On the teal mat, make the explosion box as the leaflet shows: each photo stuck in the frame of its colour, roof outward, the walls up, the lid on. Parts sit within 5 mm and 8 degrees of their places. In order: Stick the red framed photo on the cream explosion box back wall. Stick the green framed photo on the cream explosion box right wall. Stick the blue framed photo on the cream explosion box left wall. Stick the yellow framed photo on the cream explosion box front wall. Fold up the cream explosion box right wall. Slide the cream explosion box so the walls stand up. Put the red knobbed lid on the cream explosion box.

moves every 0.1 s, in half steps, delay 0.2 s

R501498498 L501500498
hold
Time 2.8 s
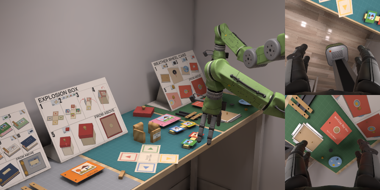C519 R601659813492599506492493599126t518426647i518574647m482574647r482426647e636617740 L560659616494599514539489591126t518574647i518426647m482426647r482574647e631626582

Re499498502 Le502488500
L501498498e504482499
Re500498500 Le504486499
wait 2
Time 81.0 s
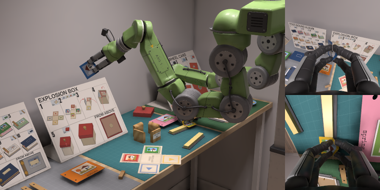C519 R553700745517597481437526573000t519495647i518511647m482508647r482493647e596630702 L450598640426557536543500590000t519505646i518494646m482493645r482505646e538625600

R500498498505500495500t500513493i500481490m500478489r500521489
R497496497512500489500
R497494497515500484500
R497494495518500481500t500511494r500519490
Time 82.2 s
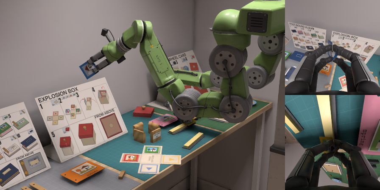C519 R552696744538592499443525578000t518496645i518508646m482508647r482496646e588627697 L450598640426557536543500590000t519505646i518494646m482493645r482505646e538625600

R504460501492500508500e508486508
R504470501494500508500
R502482501
R502492500498500500500
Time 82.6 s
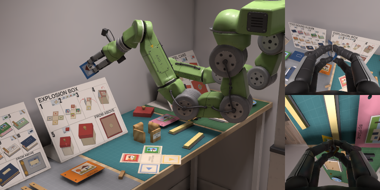C519 R552687744533594496441525577000t518497645i518508646m482508647r482496646e591623698 L450598640426557536543500590000t519505646i518494646m482493645r482505646e538625600

hold
hold
R490496476495484503500
R480494451490466509500
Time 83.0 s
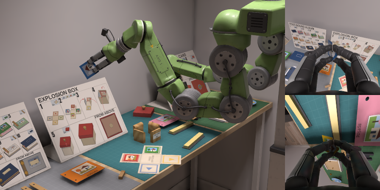C519 R552685744532595494441525577000t518497645i518508646m482508647r482496646e591622698 L450598640426557536543500590000t519505646i518494646m482493645r482505646e538625600

R475492438487450513500
R472492435484440518500
R474492436484434518500
R479490439486432518500
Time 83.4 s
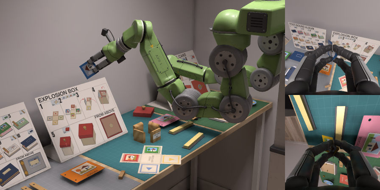C519 R548684736527596495424525560000t518497645i518508646m482508647r482496646e593624693 L450598640426557536543500590000t519505646i518494646m482493645r482505646e538625600

R482490443488432517500
R485490446490432517500
R488490449492432516500
R488490449494432516500
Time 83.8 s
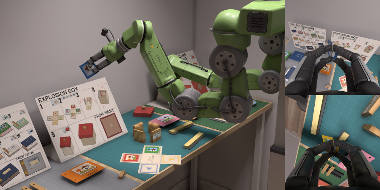C519 R542682723516599497402516512000t518497645i518508646m482508647r482496646e598628685 L450598640426557536543500590000t519505646i518494646m482493645r482505646e538625600

R490490451496432515500
R492488450497430515500m500477487r500516491
R495488452500430516500
R495488454502432516500
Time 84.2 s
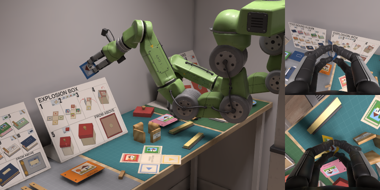C519 R539680712505600498408504462000t518497645i518508646m482508647r482496646e603633679 L450598640426557536543500590000t519505646i518494646m482493645r482505646e538625600

R495490454503432514500
R495490454506430515500
R493488452506430515500
R493488452508432515500
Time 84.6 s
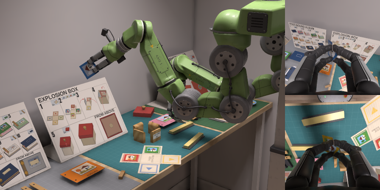C519 R537678702494600500439496421000t518497645i518508646m482507647r482496646e608638673 L450598640426557536543500590000t519505646i518494646m482493645r482505646e537625600

R495492454512432514500
R495494452514432515500
R494496450516432515500
R494498450518432514500
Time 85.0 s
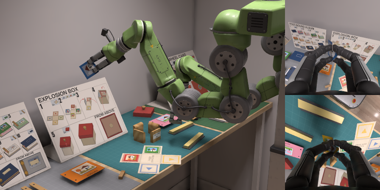C519 R534675692483598501487499401000t518497645i518508646m482507647r482496646e613643669 L450598640426557536543500590000t519505646i518494646m482493645r482505646e537625600

R494502450520432514500
R492506449520434514500
R491510447522436513500
R493514446524434513500 Lt499487494i501518490m501515493r501482491
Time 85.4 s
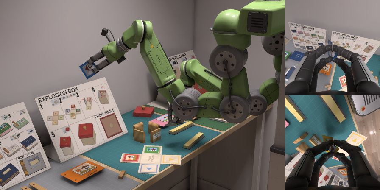C519 R532675681472596503536513408000t518497645i518508646m482507647r482496646e618649666 L450598640426557536543500590000t519505646i518494646m482493645r482505646e537625600

R493520444528434514500
R492524442528436514500
R491528438530440513500
R491530436530444511500
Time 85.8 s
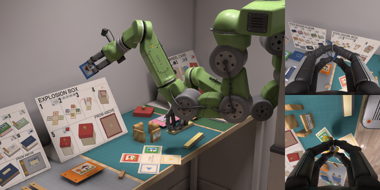C519 R529678670461592504573533440000t518497645i518508646m482507647r482496646e623654664 L450598640426557536543500590000t518505646i518493646m482493646r482505646e537625600

R490526443523454509500r499516492
R493520454516466508500
R498510474510482506500
hold
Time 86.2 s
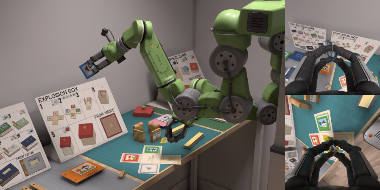C519 R526684657453588505586547481000t518497645i518508646m482507647r482496646e627658662 L450598640426557536543500590000t518505646i518493646m482493646r482505646e537625600

hold
hold
hold
Rm499477487r499516493
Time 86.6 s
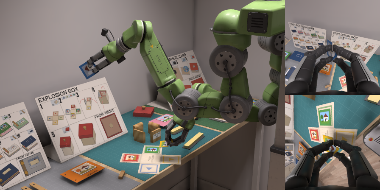C519 R525686653450587505586550490000t518497645i518508646m482507647r482496646e628658662 L450598640426557536543500590000t518505646i518493646m482493646r482505646e537625600

R502500501
hold
Ri499483491m499476486r499516492
hold
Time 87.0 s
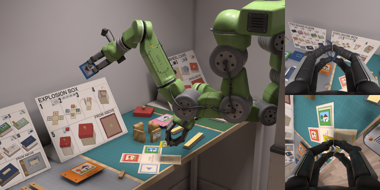C519 R525686654450587505586550490000t518497645i518508646m482507647r482496646e628658662 L450598640426557536543500590000t518505646i518493646m482493646r482505646e537625600

hold
R498518499498500467500
R493538498495500437500
R490538500494498434500
R494534501494498442500
R500524500497500464500
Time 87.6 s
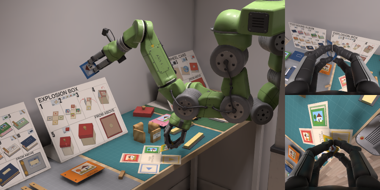C519 R525691653470595503595530489000t518497645i518508646m482507647r482496646e616655661 L450598640426557536543500590000t518505646i518493646m482493646r482505646e537625600

R504516499500500484500
R506510501
R504506501
R504506501500500498500
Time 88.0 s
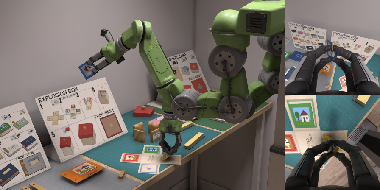C519 R525697653500600501599500489000t518497645i518508646m482507647r482495646e601650660 L449599640426557536543500590000t518505646i518493646m482493646r482505646e538625600

R506508499499500496500
R508510498499500494500
R508510500499500494500
R506506501
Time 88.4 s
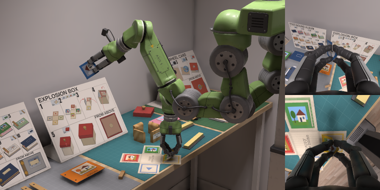C519 R526699653501600500599499489000t518497645i518508646m482507647r482496646e601650660 L450598640426557536543500590000t518505646i518493646m482493646r482505646e537625600

hold
hold
hold
hold
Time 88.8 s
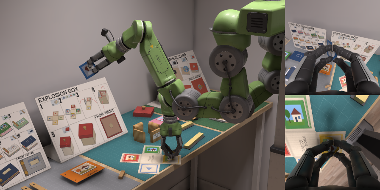C519 R527700653504600500599496489000t518497645i518508646m482507647r482496646e600650660 L450598640426557536543500590000t518505646i518493646m482493646r482505646e538625600

R504500499
R506504501500500498500
R506508501501500494500
R504514501500500492500
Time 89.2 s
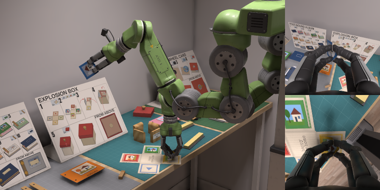C519 R527700653504600500599496489000t518497645i518508646m482507647r482496646e600650660 L450598640426557536543500590000t518505646i518493646m482493646r482505646e537625600

R502516500498500492500
R502514500499500494500
R502512500
Rt500509495i499481491m499476486r499515493
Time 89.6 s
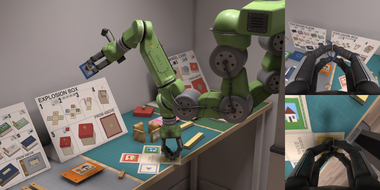C519 R528703653509600499599491489000t519497645i518509646m482507646r482495646e598649660 L450598640426557536543500590000t518505646i518493646m482493646r482505646e537625600

hold
hold
Rt500493501i500503500m500503500r500495501
Rt500494500r500496501
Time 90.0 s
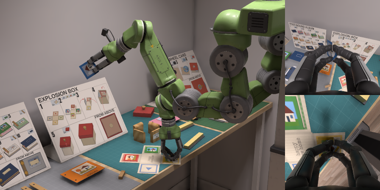C519 R527704653510599499599490490000t519498645i518509646m482506646r482495646e598649660 L450598640426557536543500590000t518505646i518493646m482493646r482505646e537625600

Rt500494500i500503500m500503500
Rt500493501i500504500m500503500r500494502
Rt500492502m500503500r500493503
Rt500493503i500503499m500504499r500492503
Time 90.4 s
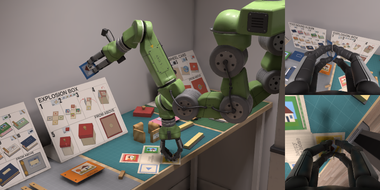C519 R527704653510599499599490490004t519493644i518512647m482509646r482495645e598649660 L450598640426557536543500590000t518505646i518493646m482493646r482505646e537625600

Rt500494504i500503499m500504499
hold
Rt500501502i500505500m500504499
Rt500501502i500505500r500492503
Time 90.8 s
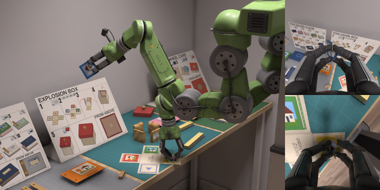C519 R527704653510599499599490489009t519491645i518516646m482513646r482494645e598649660 L450598640426557536543500590000t518505646i518493646m482493646r482505646e537625600

Rt500501502i500505500m500504499r500492503
Ri500506501m500504500r500492503
R508506500t500497501i500506500m500505500r500492503
R512506499499500496500t500494501i500506500m500505500r500492503
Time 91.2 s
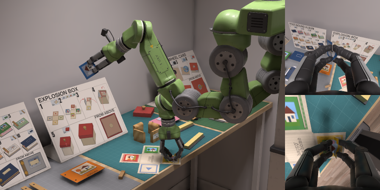C519 R527704653510600499599490489012t519494646i518522646m482517646r482492646e597649660 L450598640426557536543500590000t518505646i518493646m482493646r482505646e537625600

R516504498499500494500
R514504499499500494500t500497500i500505500m500507501r500495502
R511504502501500494500t500497500m500507501r500495502
R509504502500500492500m500508501r500494502
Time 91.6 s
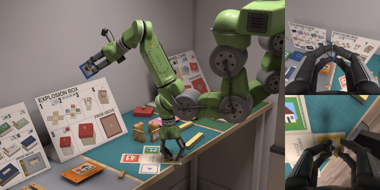C519 R528704653511599499599489489021t519492646i518529646m482520646r482491646e598649660 L450598640426557536543500590000t518505646i518493646m482493646r482505646e537625600

R510502500500500490500m500507501
R512502499500500492500m500506500r500493502
R512504499499500494500t500501501m500504500r500495502 Lt500487493
R515504501499500494500r500498501
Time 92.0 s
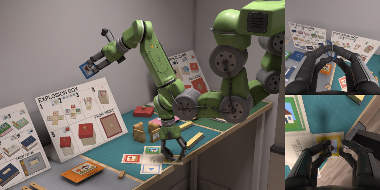C519 R529703653516599498598484489026t519490646i518532646m482527647r482489646e596647660 L450598640426557536543500590000t518505646i518493646m482493646r482505646e537625600

R518504500501500494500r500502501
R518504500
R516502500t500501499
R512494499501500506500
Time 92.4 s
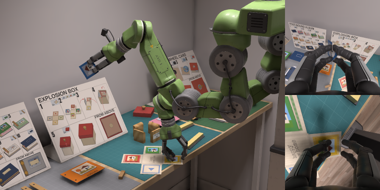C519 R531703653520598497597480489025t519491646i518532646m482531647r482488647e596646660 L450598640426557536543500590000t518505646i518493646m482493646r482505646e538625600

R506486501501500514500
R494478501501500522500t500499500
R488478501502500524500t500497501m500501500
R492486500502500516500t500496501
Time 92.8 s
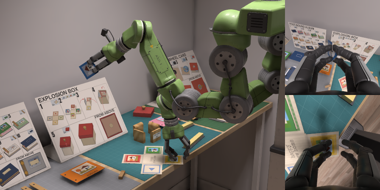C519 R533702653516599498598484489024t519492646i518532646m482531647r482489647e600648660 L450598640426557536543500590000t518505646i518493646m482493646r482505646e537625600

hold
hold
hold
R501504506501496506500t500498500i500498500m500497499r500497499
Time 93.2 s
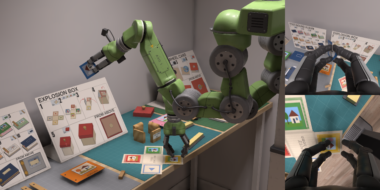C519 R531699653504600500599496489028t519488646i518532646m482532647r482489647e604650660 L450598640426557536543500590000t518505646i518493646m482493646r482505646e537625600

R500508508500492510500i500492500m500491499
R496508509i500488500m500488500
R491506506i500489500m500489500
R487504505i500489500m500489500
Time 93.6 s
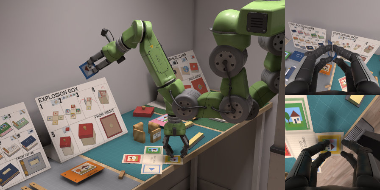C519 R530700654501600500600499492028t519486647i518530646m482529646r482488647e606651661 L450598640426557536543500590000t518505646i518493646m482493646r482505646e537625600

R489504505t500504499i500498499m500497499r500505498
R491504504t499500500i500499500m500499500r500499500
R493504504i500499500m500499500r500499500
R497508503t500504498i500492498m500492498r500506498
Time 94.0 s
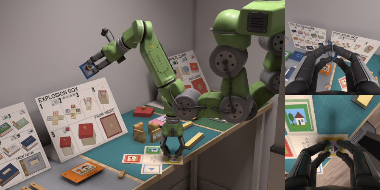C519 R527702655500600500600500492015t519486646i518518646m482517646r482487646e603651661 L450598640426557536543500590000t518505646i518493646m482493646r482505646e537625600

R502514500t500499500i500499500m500499500r500499500
R502510489t500501500i500499500m500499500r500501500
R500502482t500497501i500500501m500501501r500496501
R505502478t500499501i500500501r500499501
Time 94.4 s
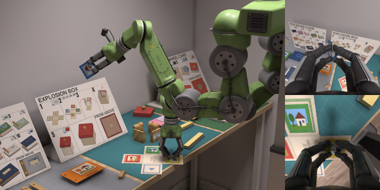C519 R526704655500600500600500492009t518489645i518514645m482513645r482490645e603652661 L450598640426557536543500590000t518505646i518493646m482493646r482505646e537625600

R514502482t500504499i500493498m500493498r500506498
R522502490t500509496i500487495m500487495r500513495
R525502500t500508497i500489496
R519500510t500494502i500505503m500506503r500493503
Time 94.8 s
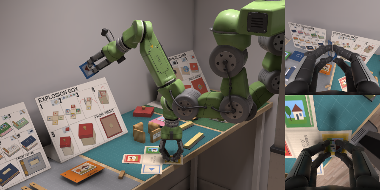C519 R527704652500600500600500492009t518488646i518513646m482512646r482489646e603652660 L450598640426557536543500590000t518505646i518493646m482493646r482505646e537625600

R509498518m500507503
R499500521
R492502518t500496501i500505501m500504501r500496501
R486502510i500504501m500503501
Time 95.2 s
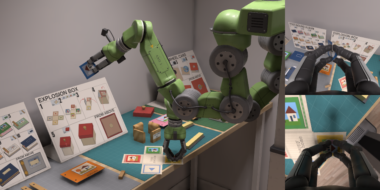C519 R530704653499600500600501492005t518489646i518510645m482510646r482490646e606653661 L450598640426557536543500590000t518505646i518493646m482493646r482505646e537625600

R484500504t500498501i500504501
R492494500t500499501m500502501
R501484496t500501500i500501500
R505464488i500499500m500499500
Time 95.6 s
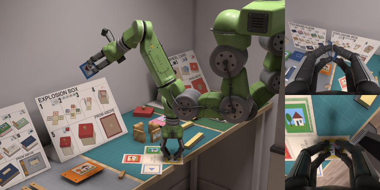C519 R527704655500600500600500492014t518485647i518515647m482515647r482487646e603652661 L450598640426557536543500590000t518505646i518493646m482493646r482505646e537625600

R508448482
R511440477
R509440479i500499500
R505462488
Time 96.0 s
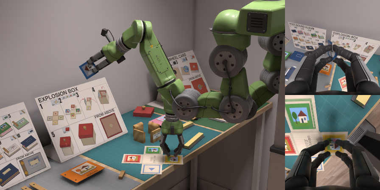C519 R527697653499600500600501492013t518486647i518515647m482515647r482486647e603650660 L450598640426557536543500590000t518505646i518493646m482493646r482505646e537625600

R501486496
hold
hold
R510482522502516501500
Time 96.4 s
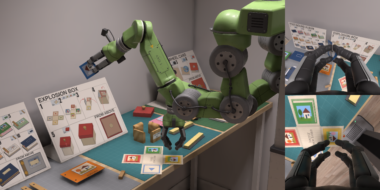C519 R528689650500600500600500492012t518486647i518514647m482514647r482486647e602646659 L450598640426557536543500590000t518505646i518493646m482493646r482505646e537625600

R515464546505536505500
R517452562506550507500
R518450566506560509500e522470515
R518450564507566511500e526464512 Le499498502
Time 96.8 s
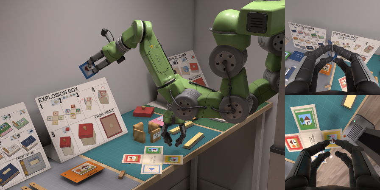C519 R529685655498600502598502480012t518486647i518514647m482514647r482486647e604645661 L449598640426557536543500590000t518505646i518493646m482493646r482505646e537625600

R517454562507568511500
R516458558505568511500
R515458552505568513500
R514460550503566514500
